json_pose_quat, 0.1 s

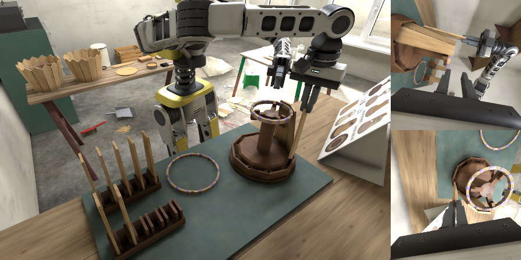R 545 -102 254, 1 0 -100, -100 -9 -1, 5. L 393 37 233, 40 -92 0, 0 0 100, 26. Base. Camera 702 -682 568, -57 57 -59, 72 70 -1
{"right": {"position": [0.545, -0.102, 0.254], "rotation": [0.003, -0.739, 0.673, -0.003], "gripper": 0.005}, "left": {"position": [0.393, 0.037, 0.233], "rotation": [0.693, 0.691, 0.144, 0.144], "gripper": 0.026}, "base": [0.000, 0.000, 0.000]}

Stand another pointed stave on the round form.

{"right": {"position": [0.545, -0.103, 0.250], "rotation": [0.005, -0.738, 0.674, -0.003], "gripper": 0.000}}
